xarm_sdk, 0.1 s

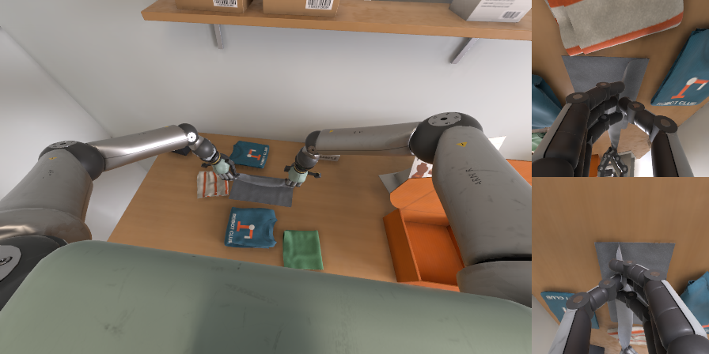R 572 -53 916, 15 14 -98, -99 0 -15, 0, tips 0 -3 143, 23 -5 144, 0 10 150, -23 -5 144. L 575 225 915, 15 -34 -93, 99 0 16, 0, tips 0 6 143, 23 -3 145, 0 -11 147, -23 -2 144. Base. Head 7 57. Camera 126 11 1633, 53 7 -84, 13 -99 0
right.set_servo_cartesian([572.1, -53.4, 916.0, -171.4, 7.8, -88.6])
right.set_gripper_position(0)
right.move_thumb(0.0, -2.9, 142.8)
right.move_index(23.0, -5.2, 143.8)
right.move_middle(0.0, 10.0, 150.4)
right.move_ring(-23.0, -5.0, 144.0)
left.set_servo_cartesian([575.0, 225.4, 915.3, 170.5, 19.6, 87.0])
left.set_gripper_position(0)
left.move_thumb(0.0, 6.3, 143.2)
left.move_index(23.0, -3.5, 145.1)
left.move_middle(0.0, -11.1, 147.1)
left.move_ring(-23.0, -2.3, 144.0)
base.move(0.0, 0.0, 0.0)
head.move(7.4, 57.2)

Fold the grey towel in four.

right.set_servo_cartesian([559.3, -53.4, 903.1, -171.0, 7.8, -88.5])
right.move_thumb(0.0, 2.8, 140.1)
right.move_middle(0.0, -5.4, 143.9)
right.move_ring(-23.0, -4.2, 143.8)
left.set_servo_cartesian([562.1, 225.5, 903.2, 170.2, 18.6, 86.9])
left.move_thumb(0.0, 0.8, 141.0)
left.move_index(23.0, -3.3, 145.1)
left.move_middle(0.0, -3.8, 144.6)
left.move_ring(-23.0, -2.4, 144.0)
base.move(0.1, 0.0, 0.0)
head.move(7.5, 57.2)
